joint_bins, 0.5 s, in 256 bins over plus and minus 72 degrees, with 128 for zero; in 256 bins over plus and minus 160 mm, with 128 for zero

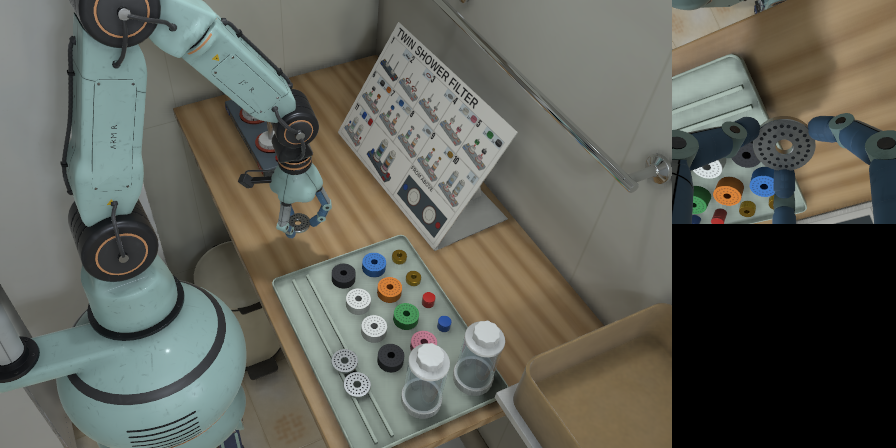R joints 81 8 136 12 35 -47, 39 -321 972, -1 0 -100, 72 -69 -1, 42, tips 0 -29 146, 26 14 146, -24 14 146. Torso joints 278. Base. Camera -811 -107 1950, 63 -22 -75, -32 -95 1

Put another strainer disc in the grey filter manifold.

101 121 110 122 148 148 49 128 128 128 128 128 128 127 127 128 128 128 128 128
